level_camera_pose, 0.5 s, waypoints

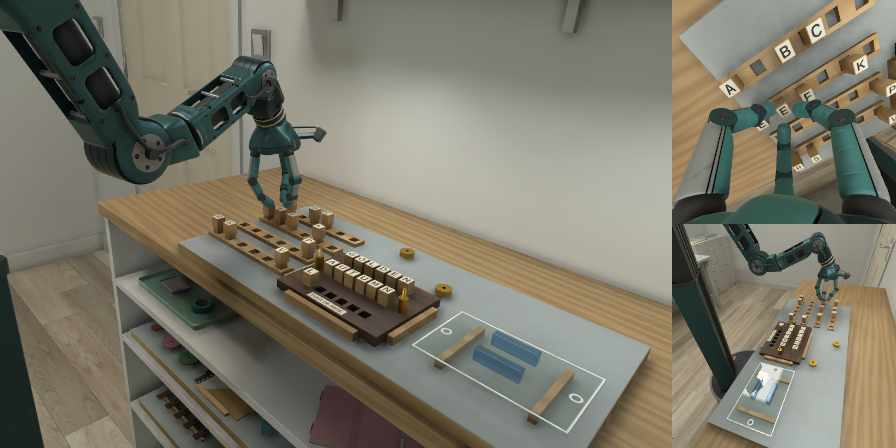R -92 321 910, 12 99 -12, -25 -9 -96, 25, tips 0 -21 152, 18 10 152, -17 10 153. Base. Camera 402, 2 37 93, 100 -6 0
R477580477512599488475491404025t500500500i500500500m500500500 B500500500

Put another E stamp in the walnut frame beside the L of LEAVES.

R477584478513598488474492404025
